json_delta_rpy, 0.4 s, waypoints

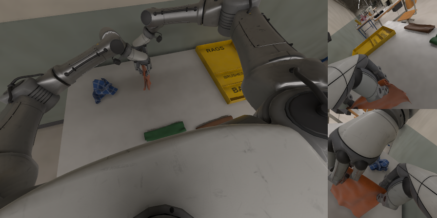R 707 -68 977, 0 0 -100, 9 100 0, 0, tips 18 45 133, 25 60 135, 7 58 134, -11 46 60. L 597 -60 976, 0 0 -100, 8 100 0, 0, tips 17 -41 133, 26 -58 135, 6 -58 135, -11 -46 61. Base. Camera 116 -20 1464, 41 -14 -90, -31 -95 0

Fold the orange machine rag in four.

{"right": {"position": {"x": -2.2, "y": -1.8, "z": 8.1}, "rotation": {"roll": 0.0, "pitch": 0.2, "yaw": 0.1}, "thumb": {"thumb_x": 0.9, "thumb_y": 11.7, "thumb_z": -4.9}, "index": {"index_x": -1.0, "index_y": -7.6, "index_z": -2.9}, "middle": {"middle_x": -0.9, "middle_y": -6.4, "middle_z": -3.0}, "ring": {"ring_x": 0.0, "ring_y": -0.2, "ring_z": 0.1}}, "left": {"position": {"x": -2.7, "y": -1.0, "z": 8.1}, "rotation": {"roll": 0.0, "pitch": 0.1, "yaw": 0.0}, "thumb": {"thumb_x": 1.0, "thumb_y": -13.8, "thumb_z": -5.2}, "index": {"index_x": -2.2, "index_y": 8.3, "index_z": -3.2}, "middle": {"middle_x": -0.5, "middle_y": 8.0, "middle_z": -4.0}, "ring": {"ring_x": 0.0, "ring_y": 0.7, "ring_z": 0.0}}, "base": {"forward": 0.0, "left": 0.1, "turn_left": 0.0}}
